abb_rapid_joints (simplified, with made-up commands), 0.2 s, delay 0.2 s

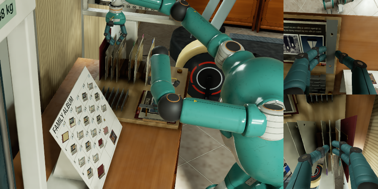R joints 118 90 -77 64 100 -105 19, 531 -517 193, 0 0 -100, 96 -29 -1, 6, tips 0 -12 145, 12 11 147, -12 12 146. L joints 119 17 -67 88 93 -97 -10, 387 -142 81, -2 -1 -100, 29 96 -2, 20, tips 0 19 145, 12 -19 146, -12 -18 146. Torso joints 394. Base. Camera 691 1389 1104, -13 -84 -53, -99 12 5
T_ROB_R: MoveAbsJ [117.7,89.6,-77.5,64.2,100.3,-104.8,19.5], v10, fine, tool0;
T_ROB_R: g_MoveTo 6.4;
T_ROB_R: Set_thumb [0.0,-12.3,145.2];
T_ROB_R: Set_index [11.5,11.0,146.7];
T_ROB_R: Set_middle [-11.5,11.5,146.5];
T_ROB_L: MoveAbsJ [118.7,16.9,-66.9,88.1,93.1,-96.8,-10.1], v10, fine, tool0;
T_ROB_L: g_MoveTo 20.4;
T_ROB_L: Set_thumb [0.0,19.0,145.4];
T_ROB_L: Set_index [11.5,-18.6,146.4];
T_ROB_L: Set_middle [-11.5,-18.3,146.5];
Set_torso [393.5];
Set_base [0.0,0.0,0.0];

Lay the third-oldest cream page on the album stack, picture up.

T_ROB_R: MoveAbsJ [114.7,90.6,-77.5,66.7,101.1,-101.7,20.2], v60, fine, tool0;
T_ROB_R: g_MoveTo 6.3;
T_ROB_R: Set_thumb [0.0,-12.9,146.0];
T_ROB_R: Set_index [11.5,11.1,146.8];
T_ROB_R: Set_middle [-11.5,11.1,146.9];
T_ROB_L: MoveAbsJ [118.1,16.5,-67.6,88.3,92.3,-96.4,-10.5], v30, fine, tool0;
T_ROB_L: g_MoveTo 5.8;
T_ROB_L: Set_thumb [0.0,14.9,143.5];
T_ROB_L: Set_index [11.5,-15.1,145.2];
T_ROB_L: Set_middle [-11.5,-15.5,145.8];
